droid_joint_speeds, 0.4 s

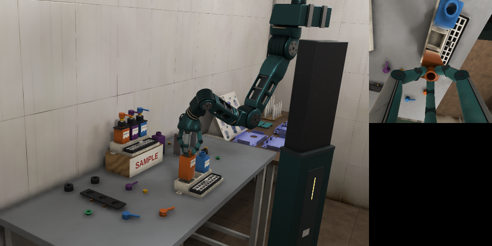R joints -91 25 94 -41 -107 -116, 142 435 170, 0 0 -100, -98 -18 0, 20, tips 0 -18 152, 16 9 152, -16 9 152. Torso joints 811. Base. Camera -989 1330 702, 76 -59 -28, -59 -80 6

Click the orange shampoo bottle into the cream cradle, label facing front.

[0.00, -0.04, -0.10, 0.02, 0.11, 0.10, 0.86, 0.000, 0.000, 0.000, 0.000, 0.000, 0.000, 0.000, 0.000, 0.000, 0.000, 0.000, 0.000, 0.000]
